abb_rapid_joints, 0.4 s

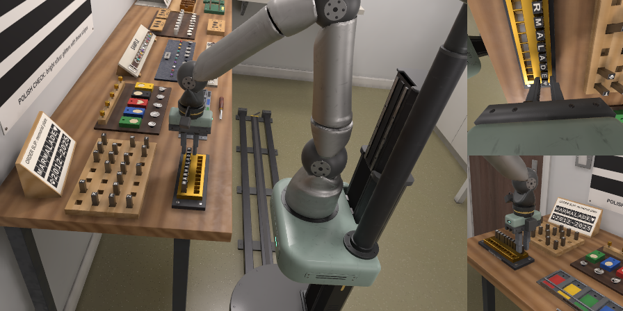R joints 21 6 9 128 -1 47 -100, 393 -77 50, 0 0 -100, 100 -1 0, 19. Torso joints 418. Base. Camera 351 772 687, -8 -79 -60, -99 1 11
MoveAbsJ [20.8,5.7,9.1,127.7,-1.5,46.9,-100.2], vmax, fine, tool0;
g_MoveTo 18.9;
Set_torso [418.1];
Set_base [0.0,0.0,0.0];

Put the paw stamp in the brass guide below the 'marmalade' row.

MoveAbsJ [20.8,4.0,9.1,126.2,-1.1,50.0,-100.5], vmax, fine, tool0;
Set_base [0.0,-0.2,0.0];
